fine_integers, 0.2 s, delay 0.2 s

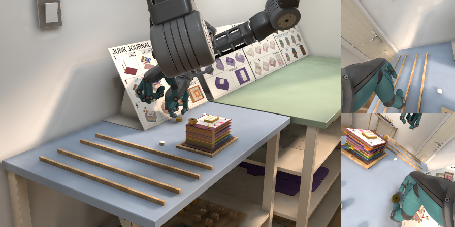R 367 -122 17, -1 0 -100, -27 96 0, 21, tips 17 22 107, 17 72 107, 6 43 74, -10 41 66. L 159 128 160, 1 0 -100, -50 -87 0, 21, tips 17 -21 106, 17 -72 108, 6 -44 74, -10 -40 66. Base. Camera -704 787 496, 74 -60 -32, -63 -78 0
36669,-12206,1668,4289,-31016,-45,2050,1692,2192,10672,1692,7159,10721,648,4325,7410,-978,4054,6577,15913,12772,16017,30359,-8055,113,2142,1674,-2149,10618,1677,-7205,10763,636,-4376,7427,-981,-4006,6557,0,0,0

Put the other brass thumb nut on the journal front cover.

36612,-12143,585,4304,-31090,70,2066,1658,2164,10657,1694,7163,10716,649,4326,7421,-979,3998,6510,15903,12775,16018,30358,-8054,110,2157,1653,-2175,10695,1675,-7199,10767,636,-4392,7451,-979,-4006,6566,2,-15,1
